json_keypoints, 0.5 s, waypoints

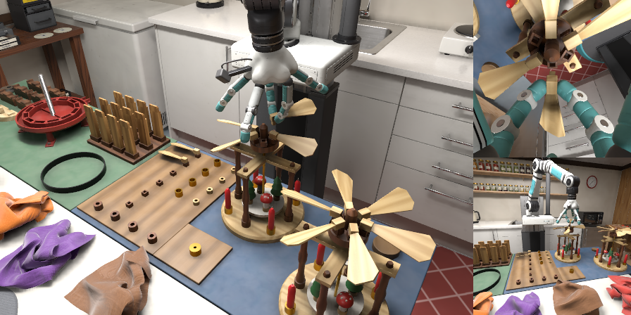R 515 254 1121, -11 6 -99, -99 -8 11, 152, tips 0 -118 127, 112 -36 129, 7 10 148, -72 99 125, -12 -4 149. Base. Camera 1142 616 1509, -66 -49 -57, -58 81 -2
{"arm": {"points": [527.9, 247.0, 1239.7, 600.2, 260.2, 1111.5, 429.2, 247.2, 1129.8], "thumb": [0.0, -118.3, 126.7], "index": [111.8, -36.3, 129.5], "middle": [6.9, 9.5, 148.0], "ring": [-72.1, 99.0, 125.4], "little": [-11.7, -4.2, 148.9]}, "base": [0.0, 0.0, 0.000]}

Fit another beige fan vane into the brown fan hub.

{"arm": {"points": [528.3, 246.1, 1228.5, 592.3, 261.0, 1101.0, 436.9, 245.8, 1118.0], "thumb": [0.0, -118.4, 126.6], "index": [111.8, -36.2, 129.6], "middle": [-1.7, 2.1, 141.8], "ring": [-72.6, 99.4, 124.9], "little": [-2.5, 2.1, 143.4]}}
